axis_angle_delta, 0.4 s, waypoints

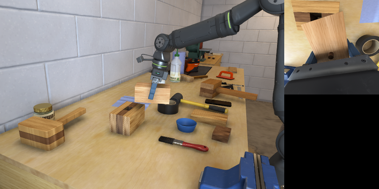R 551 -110 1049, 20 8 -98, 35 -94 -1, 80. Camera 232 673 1318, 40 -86 -31, -90 -43 3

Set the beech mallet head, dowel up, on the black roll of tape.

position: -1.4 -16.5 -1.1; rotation: -0.04 -0.01 -1.00 16.7; gripper: 7.0
